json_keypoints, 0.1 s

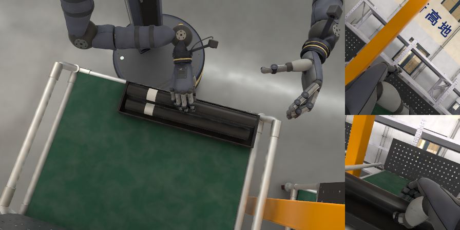R 487 -108 887, 59 -7 -81, 63 -58 51, 34, tips 16 20 125, 21 69 126, 3 70 125, -13 69 121, -27 68 110. L 623 18 1209, -13 -99 2, -95 12 -27, 96, tips 15 12 123, 21 -106 124, 4 -106 125, -13 -107 122, -28 -104 102. Camera 699 -303 1865, -21 12 -97, 49 87 0
{"right": {"points": [416.4, -99.3, 983.9, 469.8, -92.4, 873.2, 504.0, -124.0, 901.0], "thumb": [15.6, 20.1, 124.9], "index": [21.2, 69.0, 125.5], "middle": [3.4, 69.6, 125.3], "ring": [-12.6, 69.1, 121.5], "little": [-27.5, 67.7, 109.6]}, "left": {"points": [639.5, 137.3, 1205.8, 568.0, 25.6, 1192.7, 678.7, 11.3, 1224.4], "thumb": [15.0, 12.0, 123.1], "index": [21.1, -105.6, 124.2], "middle": [4.0, -106.2, 125.3], "ring": [-12.6, -106.9, 121.5], "little": [-28.2, -104.4, 102.2]}}

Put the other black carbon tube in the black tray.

{"right": {"points": [414.9, -99.2, 969.5, 473.2, -97.3, 862.8, 498.2, -119.8, 883.3], "thumb": [14.3, 40.6, 120.4], "index": [21.0, 59.6, 123.4], "middle": [3.7, 64.4, 123.6], "ring": [-11.9, 66.5, 121.2], "little": [-26.9, 66.2, 109.5]}, "left": {"points": [639.0, 137.2, 1206.1, 567.6, 25.5, 1192.9, 678.2, 11.2, 1224.7]}}
